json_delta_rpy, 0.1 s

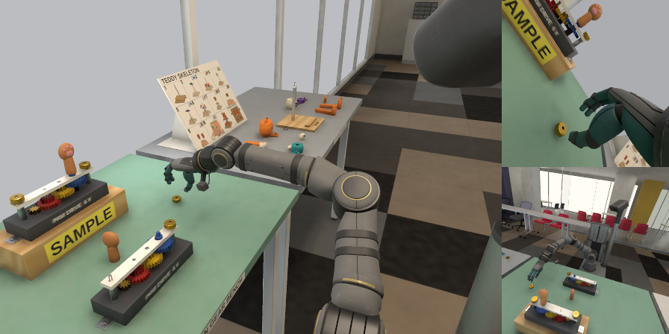R 580 -282 66, 36 -19 -91, 93 2 37, 38, tips 12 14 104, 21 65 105, 6 65 105. Base. Camera 39 429 548, 37 -82 -44, -91 -41 0

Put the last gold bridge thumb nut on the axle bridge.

{}
